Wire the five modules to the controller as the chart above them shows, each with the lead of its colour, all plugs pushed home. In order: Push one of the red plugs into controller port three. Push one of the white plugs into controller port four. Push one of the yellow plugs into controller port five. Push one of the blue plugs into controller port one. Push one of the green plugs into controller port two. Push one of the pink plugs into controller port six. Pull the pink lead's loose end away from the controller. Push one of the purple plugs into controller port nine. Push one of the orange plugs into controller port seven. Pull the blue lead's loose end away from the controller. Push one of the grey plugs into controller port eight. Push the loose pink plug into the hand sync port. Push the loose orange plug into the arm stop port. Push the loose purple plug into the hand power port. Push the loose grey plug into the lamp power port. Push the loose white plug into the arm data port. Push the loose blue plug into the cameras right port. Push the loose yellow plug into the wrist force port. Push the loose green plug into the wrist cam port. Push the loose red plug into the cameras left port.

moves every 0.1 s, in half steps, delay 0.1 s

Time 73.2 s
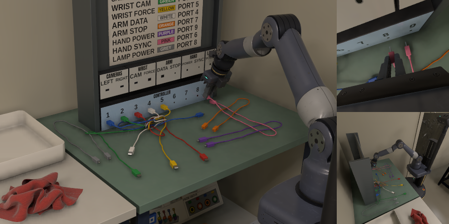C524 R542685714473590534579500562012e587595624

hold
R476492466
R449482434
R438478421
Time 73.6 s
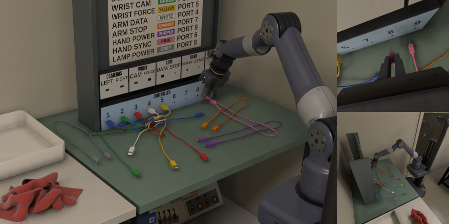C524 R538684709473590534579500562012e586593622

R441484427499498502500
R438494436
R438510453
R446532492
